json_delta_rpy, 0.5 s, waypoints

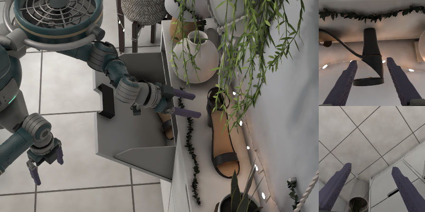R 292 -9 881, 0 0 -100, 0 100 0, 80. L 521 381 1006, 55 67 -50, -77 63 0, 58. Camera 973 -413 2197, -35 49 -80, 78 63 4

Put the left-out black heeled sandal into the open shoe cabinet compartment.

{"right": {"position": {"x": -0.3, "y": -0.2, "z": -35.2}}, "left": {"position": {"x": -0.2, "y": 0.1, "z": -35.4}}}
